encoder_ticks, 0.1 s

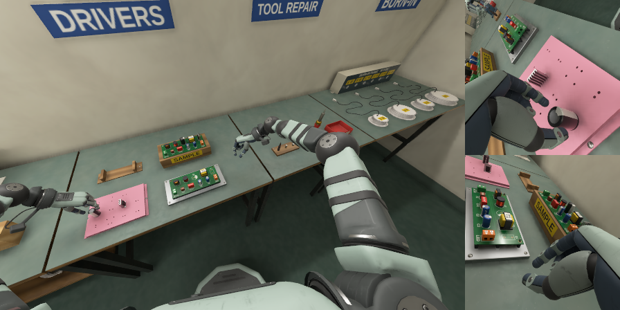R joints 98 22 39 51 -14 -58 -54, 599 -106 107, -32 30 -90, 48 87 12, 4, tips 13 27 104, 13 51 106, 6 37 62, -9 34 55. L joints 114 57 -3 57 -31 -67 -101, 443 502 58, 1 0 -100, -24 97 0, 21, tips 13 -16 105, 13 -63 106, 5 -36 62, -8 -34 55. Torso joints 721. Base. Camera 132 -10 651, 65 -10 -75, -14 -99 0
3158,2297,2490,2626,1884,1391,1432,4,13,27,104,13,51,106,6,37,62,-9,34,55,3350,2696,2009,2698,1693,1289,894,21,13,-16,105,13,-63,106,5,-36,62,-8,-34,55,721,0,0,2048

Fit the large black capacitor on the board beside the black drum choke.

3158,2297,2490,2626,1884,1391,1432,4,13,27,104,13,52,106,6,36,62,-9,34,55,3306,2699,2046,2676,1695,1286,889,13,13,-21,105,13,-55,106,5,-36,62,-8,-34,55,721,0,0,2048
